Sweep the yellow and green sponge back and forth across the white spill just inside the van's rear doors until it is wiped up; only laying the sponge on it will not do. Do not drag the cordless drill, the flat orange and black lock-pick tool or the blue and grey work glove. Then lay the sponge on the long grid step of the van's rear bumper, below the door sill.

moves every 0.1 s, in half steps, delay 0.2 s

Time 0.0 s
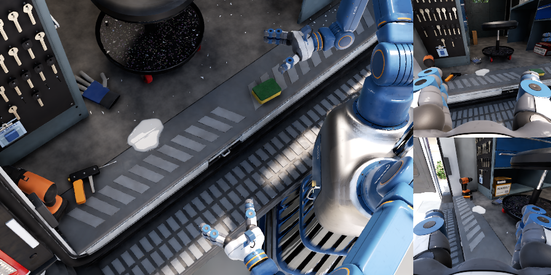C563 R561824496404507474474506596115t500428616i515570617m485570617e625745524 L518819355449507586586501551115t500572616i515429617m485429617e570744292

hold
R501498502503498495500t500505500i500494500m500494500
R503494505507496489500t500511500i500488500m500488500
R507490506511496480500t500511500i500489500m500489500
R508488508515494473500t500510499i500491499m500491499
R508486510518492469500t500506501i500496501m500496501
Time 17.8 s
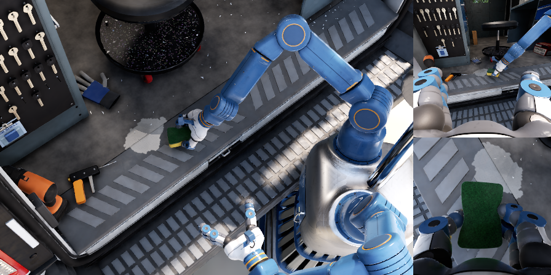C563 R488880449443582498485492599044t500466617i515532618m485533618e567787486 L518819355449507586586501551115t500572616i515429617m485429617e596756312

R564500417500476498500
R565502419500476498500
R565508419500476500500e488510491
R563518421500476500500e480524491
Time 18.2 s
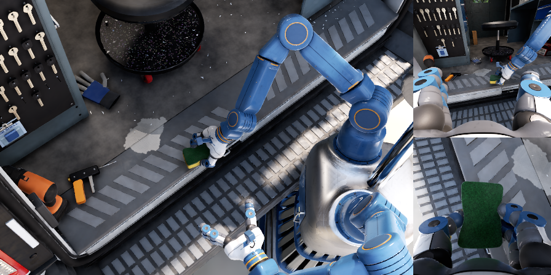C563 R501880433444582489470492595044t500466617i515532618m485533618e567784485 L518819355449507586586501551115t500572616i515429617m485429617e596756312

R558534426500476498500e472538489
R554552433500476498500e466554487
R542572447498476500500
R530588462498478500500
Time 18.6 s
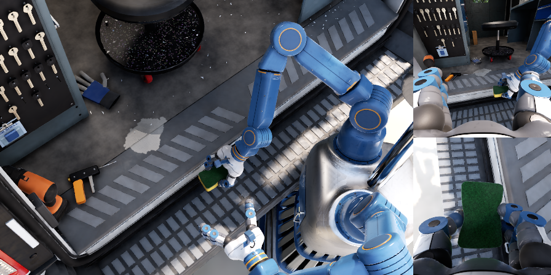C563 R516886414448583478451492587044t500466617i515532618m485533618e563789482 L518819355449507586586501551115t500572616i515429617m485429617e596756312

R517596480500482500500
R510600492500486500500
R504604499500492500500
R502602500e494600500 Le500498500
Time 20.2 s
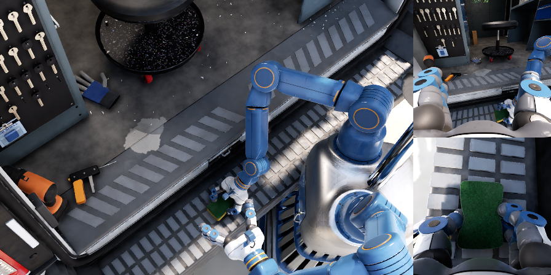C563 R522932407453583469436492577044t500466617i516532618m486532618e554834480 L518819355449507586586501551115t500572616i515429617m485429617e595756312

Rt500485499i500516499m499517499
Rt500488499m499514499
Rt500495499i500506499m499511498
Ri500502500m499504500
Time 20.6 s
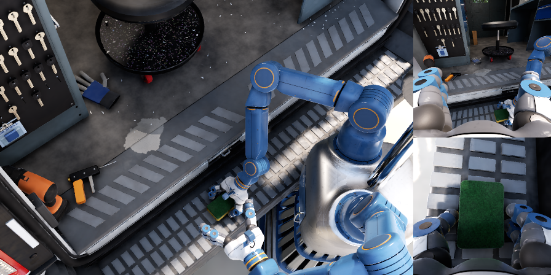C563 R522932407453583469436493577070t500453616i516545618m486545618e554834480 L518819355449507586586501551115t500572616i515429617m485429617e595756312

R500496500t500497500i500503500m500502500
R500478500t500493500i500507500m500505500
R502456500m500504500
R503432503498500500500
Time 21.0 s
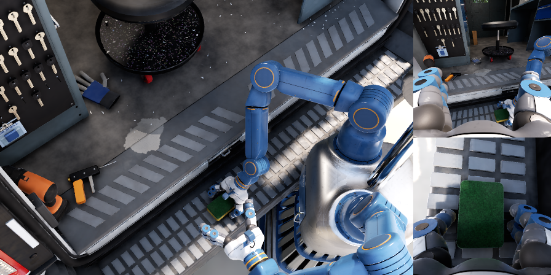C563 R522931407453583469437493577084t500446616i516552618m485554617e554834480 L518819355449507586586501551115t500572616i515429617m485429617e595756312

R505416505496500499500
R509410506494500500500
R511410507494500500500e522428528
R514412512492500498500
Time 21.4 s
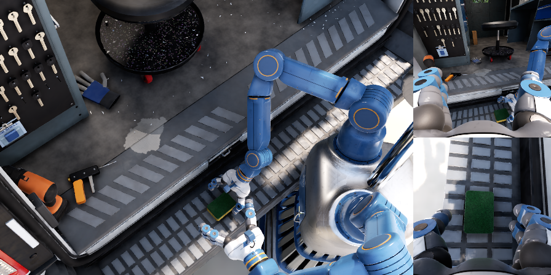C563 R523918407453582468437494577093t500441616i516557618m485557617e555821482 L518819355449507586586501551115t500572616i515429617m485429617e595756312

R516416512492498498500
R512432511
R508452508496500501500
R505476503
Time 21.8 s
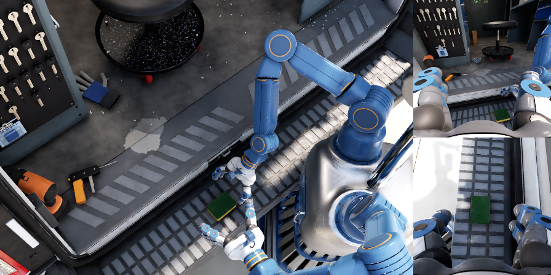C563 R526896410454580463436499577094t500441616i516557618m485557617e560804488 L518819355449507586586501551115t500572616i515429617m485429617e596756312

hold
R500500500
hold
hold
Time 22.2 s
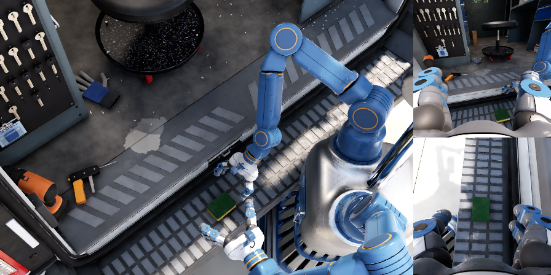C563 R527892411453580462436500577094t500441616i516557618m485557617e564798489 L518819355449507586586501551115t500572616i515429617m485429617e596756312

hold
hold
hold
hold
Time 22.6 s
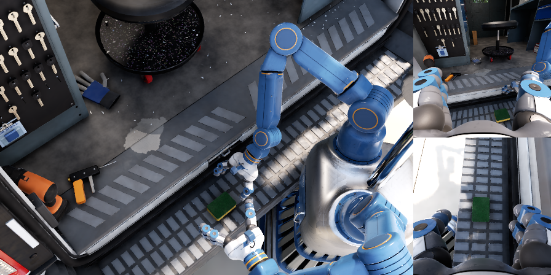C563 R527892411453580462436500577094t500441616i516557618m485557617e564798489 L518819355449507586586501551115t500572616i515429617m485429617e596756312

hold
hold
hold
hold
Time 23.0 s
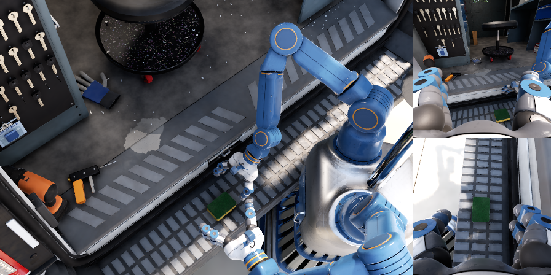C563 R527892411453580462436500577094t500441616i516557618m485557617e564798489 L518819355449507586586501551115t500572616i515429617m485429617e596756312

hold
hold
hold
hold
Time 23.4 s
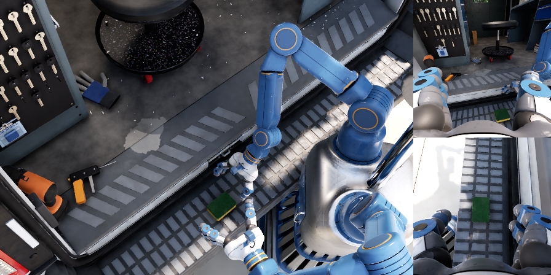C563 R527892411453580462436500577094t500441616i516557618m485557617e564798489 L518819355449507586586501551115t500572616i515429617m485429617e596756312

hold
hold
hold
hold
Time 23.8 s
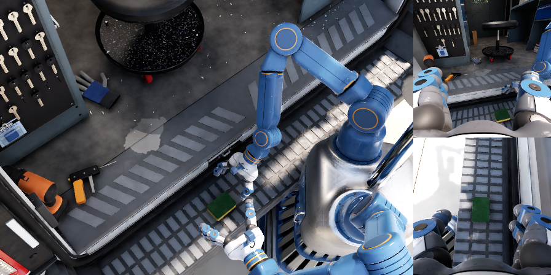C563 R527892411453580462436500577094t500441616i516557618m485557617e564798489 L518819355449507586586501551115t500572616i515429617m485429617e596756312

done
